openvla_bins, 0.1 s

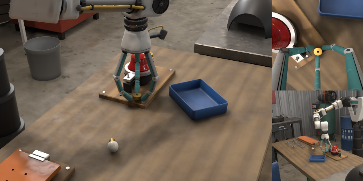R 2 13 1060, 1 86 51, -5 51 -86, 28, tips 0 -20 199, 18 11 199, -18 10 199. Camera 577, -1 -86 -51

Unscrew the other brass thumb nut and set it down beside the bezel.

128 128 128 128 128 128 47 128 128 128 128 128 128 128 128 128
